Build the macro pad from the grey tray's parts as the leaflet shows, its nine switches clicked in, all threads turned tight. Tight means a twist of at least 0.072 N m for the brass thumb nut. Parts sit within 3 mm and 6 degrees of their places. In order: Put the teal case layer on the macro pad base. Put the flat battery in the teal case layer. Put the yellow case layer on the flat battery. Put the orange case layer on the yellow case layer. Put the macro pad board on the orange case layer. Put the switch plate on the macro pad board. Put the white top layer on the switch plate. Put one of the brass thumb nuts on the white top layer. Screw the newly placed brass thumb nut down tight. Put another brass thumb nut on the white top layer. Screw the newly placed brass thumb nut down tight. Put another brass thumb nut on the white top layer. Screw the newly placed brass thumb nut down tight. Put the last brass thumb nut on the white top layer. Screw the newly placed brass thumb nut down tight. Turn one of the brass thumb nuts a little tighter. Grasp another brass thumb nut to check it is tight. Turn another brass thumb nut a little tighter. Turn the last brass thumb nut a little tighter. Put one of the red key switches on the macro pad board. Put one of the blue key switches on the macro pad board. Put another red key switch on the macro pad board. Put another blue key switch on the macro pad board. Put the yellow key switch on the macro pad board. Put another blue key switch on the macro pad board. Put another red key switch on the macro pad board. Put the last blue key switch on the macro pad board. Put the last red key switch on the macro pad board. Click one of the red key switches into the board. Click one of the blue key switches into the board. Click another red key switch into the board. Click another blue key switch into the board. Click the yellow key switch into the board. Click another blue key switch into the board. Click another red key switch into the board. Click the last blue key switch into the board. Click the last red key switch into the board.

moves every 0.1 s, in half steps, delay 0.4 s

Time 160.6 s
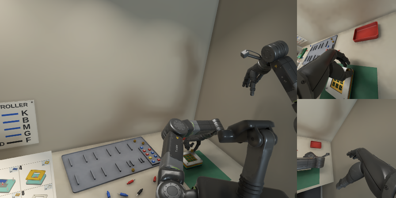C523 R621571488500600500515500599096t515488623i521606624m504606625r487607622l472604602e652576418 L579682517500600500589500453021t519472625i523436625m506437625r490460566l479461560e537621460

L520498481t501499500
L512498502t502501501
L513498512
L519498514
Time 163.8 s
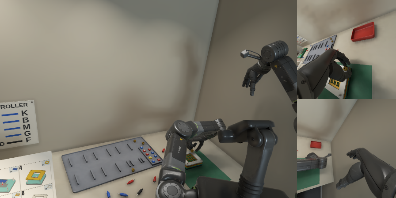C523 R621571488500600500515500599096t515488623i521606624m504606625r487607622l472604602e652576418 L583682519500600500589500454019t514470624i524437625m506435626r490460566l479461560e542622460

L496498499t499496500
L495498494t498495499
L497498489t498495499
L496498484t498494499
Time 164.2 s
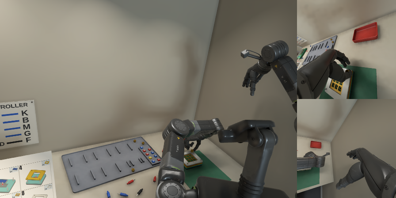C523 R621571488500600500515500599096t515488623i521606624m504606625r487607622l472604602e652576418 L579682519500600500589500454022t516473625i524436625m506437625r490460566l479461560e539621460

L493498481t496495499
L487498481t495495499
L482498484
L491498481t494493498
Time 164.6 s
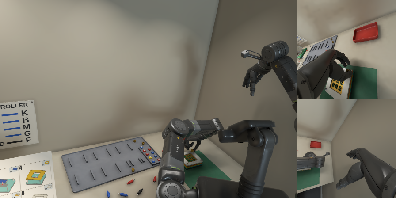C523 R621571488500600500515500599096t515488623i521606624m504606625r487607622l472604602e652576418 L579682519500600500589500454021t517472625i524436625m506436625r490460566l479461560e538621460

L509498471
L520498475
L518498491t502502500
L512498508t503504501
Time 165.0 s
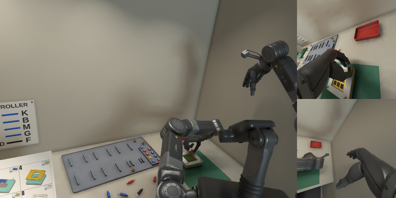C523 R621571488500600500515500599096t515488623i521606624m504606625r487607622l472604602e652576418 L578682516500600500589500454022t517473625i524436625m506436625r490460566l479461560e535620460

L515498513
L516500515i500503500
L511498520
L508498521i499505499
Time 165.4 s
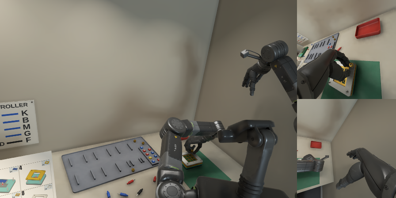C523 R620571488500600500515500599096t515488623i521606624m504606625r487607622l472604602e652576418 L580682512500600500589500454016t512466623i524435625m506436625r490460566l479461560e536620460

L510496516i500502500
L505498504i500499500
L485498487i500499500m500503499
L476498482m500504499
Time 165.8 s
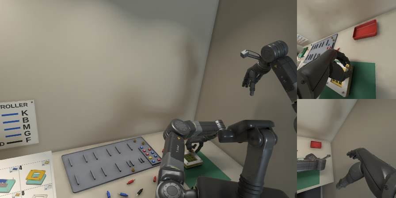C523 R620571488500600500515500599096t515488623i521606624m504606625r487607622l472604602e652576418 L582682516500600500589500454020t515470624i524436626m506435625r490460566l479461560e540621460

Lm500504499
L494496494m500501500
hold
Lm500499500
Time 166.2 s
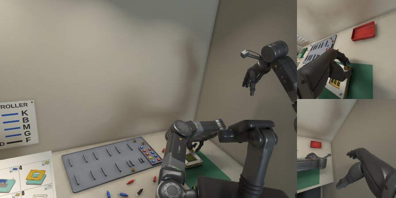C523 R621571488500600500515500599096t515488623i521606624m504606625r487607622l472604602e652576418 L582682517500600500589500454020t515470624i524437625m506434626r490460566l479461560e541622460

hold
hold
hold
hold
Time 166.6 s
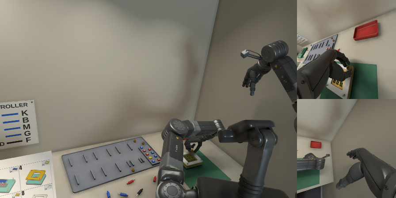C523 R621571488500600500515500599096t515488623i521606624m504606625r487607622l472604602e652576418 L580682516500600500589500454018t515470624i524437625m506437625r490460566l479461560e538621460

L501500498501500503500t500495500i500505500m500504500e509498499
L501502498e511498499
Lt500495500i500505500m500504500
Lt500495500i500501500m500505500
Lt501496498i500503499m500501499
Lt501489496i499506498m500503498r500500498l500500498
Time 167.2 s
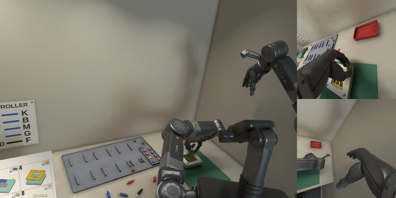C523 R621571488500600500515500599096t515488623i521606624m504606625r487607622l472604602e652576418 L580682516499600500589501454017t515469624i524437625m506437625r490460566l479461560e538621460

Lt501487495i499507497m500504497r500500497
Lt501488496r500500497l501500497
Li498507498r500500497
Lr500500497l501500498
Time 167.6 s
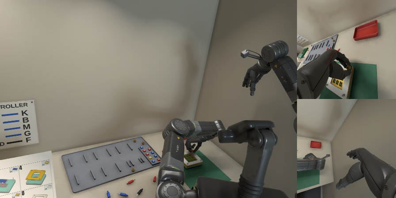C523 R621571488500600500515500599096t515488623i521606624m504606625r487607622l472604602e652576418 L580682516499600501589501454010t515465624i524440626m506441625r490460566l479461560e539620460

Lr500500497l500500498
Lr500500497l500500498
hold
Lr500499497l500499498
hold
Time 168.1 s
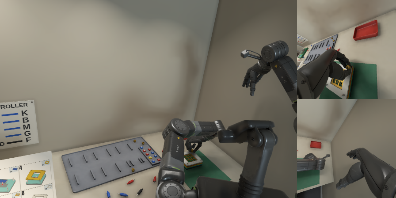C523 R621571488500600500515500599096t515488623i521606624m504606625r487607622l472604602e652576418 L581682516499600501589501454008t515464624i524441625m506442624r490460562l479461556e539621460

hold
L499498497500520500500t502488496m500504499r499499499l500499498
L499498497500544500500
L497498497500574500500
L496498499500594500500r500499499l500499499e413478498
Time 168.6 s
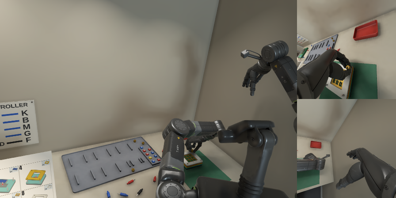C523 R621571488500600500515500599096t515488623i521606624m504606625r487607622l472604602e652576418 L581682516499600501589501454008t515464624i523441625m506442624r490460558l479460553e539621460

L496498499500606500500t499487496i499508497
L496498499500610500500t499485495i499509497r500498499e395492488
L497498497500612500500t499483494m499504498
L496498499501610498500i498510496e407512484
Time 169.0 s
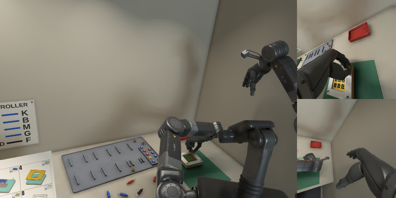C523 R621571488500600500515500599096t515488623i521606624m504606625r487607622l472604602e652576418 L580682515499600501573501432007t516464624i523441625m506443624r490459557l478459551e531618460

L496498499501602498500
L496498499501594498500t498484494m500504498e445514487
L498498499500586500500
L498498499500582500500
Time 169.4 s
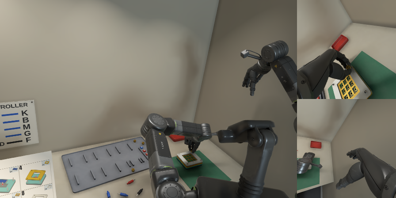C523 R621571488500600500515500599096t515488623i521606624m504606625r487607622l472604602e652576418 L580682515499600501508501400007t517464624i524441626m506443624r490457556l478458551e511616458

L500498500501580498500
L500496500501582498500e495578509
L500496500500582500500e514596515
L499498502498586499500t496490497i499510497m500502500e540592519
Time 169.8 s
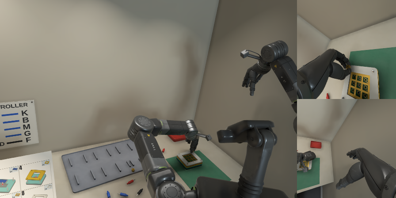C523 R620571488500600500515500599096t515488623i521606624m504606625r487607622l472604602e652576418 L580682515500600501445501416006t517463624i524440626m506443624r490457556l478458551e499619455

L500498500498594499500t494489496i499511496m500502499
L500498500500598500500t494486495i498513496m500503499
L501498498502586501500t495485494i497514495
L501498496502566501500t499488496
